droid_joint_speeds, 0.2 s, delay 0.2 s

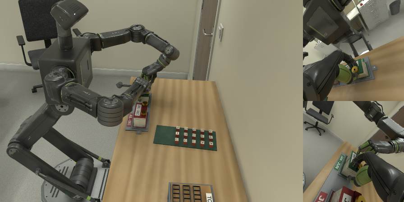R joints 94 40 -101 117 110 -30 -26, 372 24 76, 0 29 -96, 1 96 29, 34, tips 15 22 125, 24 71 125, 6 71 125, -10 41 65, -21 39 60. L joints 97 31 -98 82 135 -104 -113, 403 136 90, -9 -2 -100, 97 23 -9, 16, tips 16 -31 124, 24 -62 125, 6 -62 125, -10 -43 56, -22 -42 51. Torso joints 357. Base. Camera 469 -1238 880, -2 84 -55, 100 5 3

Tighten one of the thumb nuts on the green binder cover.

[0.00, 0.00, 0.00, 0.00, 0.00, 0.00, 0.00, 0.66, 0.000, 0.000, 0.000, 0.000, 0.000, 0.000, 0.000, 0.000, 0.000, 0.000, 0.000, 0.000, 0.000, 0.000, 0.000, 0.00, -0.01, 0.00, -0.02, 0.00, -0.02, -0.01, 0.99, -0.005, 0.010, 0.008, 0.000, -0.004, 0.005, 0.000, -0.008, 0.005, 0.000, 0.000, 0.000, 0.000, 0.000, 0.000, 0.000, 0.000, 0.000, 0.00]
